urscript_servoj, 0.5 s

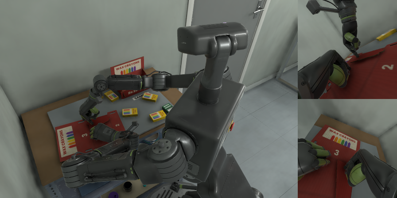R joints 61 7 -58 66 59 -72 5, 549 45 36, -22 0 -98, 69 71 -15, 0, tips 21 44 80, 17 49 125, 6 43 75, -10 41 66, -22 39 59. L joints 66 26 -115 112 -19 -101 117, 490 88 23, 67 8 -74, -73 -14 -67, 0, tips 21 -44 80, 17 -48 124, 6 -44 74, -10 -40 66, -22 -38 60. Torso joints 404. Base. Camera -108 555 902, 39 -63 -67, -85 -53 0
servoj([1.0619, 0.1250, -1.0105, 1.1584, 1.0265, -1.2573, 0.0802]) # right
rq_move(255) # right
set_thumb([0.021, 0.044, 0.080]) # right
set_index([0.017, 0.049, 0.125]) # right
set_middle([0.006, 0.043, 0.075]) # right
set_ring([-0.010, 0.041, 0.066]) # right
set_little([-0.022, 0.039, 0.059]) # right
servoj([1.1507, 0.4464, -2.0046, 1.9523, -0.3334, -1.7690, 2.0458]) # left
rq_move(255) # left
set_thumb([0.021, -0.044, 0.080]) # left
set_index([0.017, -0.048, 0.124]) # left
set_middle([0.006, -0.044, 0.074]) # left
set_ring([-0.010, -0.040, 0.066]) # left
set_little([-0.022, -0.038, 0.060]) # left
set_torso([0.404])
set_base([0.000, 0.000, 0.0000])

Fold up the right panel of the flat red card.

servoj([1.0944, 0.1238, -0.9933, 1.1332, 1.0487, -1.2810, 0.0586]) # right
set_thumb([0.022, 0.045, 0.081]) # right
set_index([0.016, 0.052, 0.125]) # right
set_little([-0.022, 0.038, 0.060]) # right
servoj([1.1395, 0.4424, -2.0132, 1.9244, -0.3252, -1.7436, 2.0524]) # left
set_index([0.018, -0.039, 0.120]) # left
set_ring([-0.010, -0.040, 0.067]) # left
set_base([0.000, 0.000, 0.0003])
